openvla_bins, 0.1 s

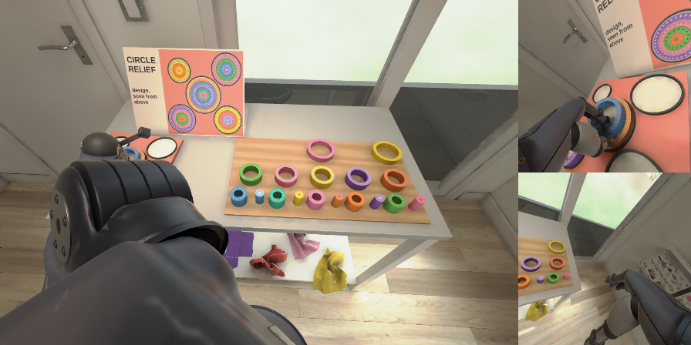R 405 49 295, 0 62 79, 76 -52 40, 96, tips 15 -12 123, 21 106 124, 4 106 125, -13 107 122, -28 104 102. L -428 -25 729, -6 56 83, 62 67 -40, 7, tips 14 -35 124, 25 -56 126, 6 -58 126, -10 -43 56, -22 -42 50. Base. Head 49 52. Camera 610, 0 -62 -79

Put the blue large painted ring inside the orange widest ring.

128 128 128 128 128 128 255 128 128 128 128 128 128 128 128 128 128 128 128 128 128 128 128 128 128 128 128 128 0 128 130 129 128 127 128 128 128 128 128 128 128 128 128 128 128 128 128 128 128
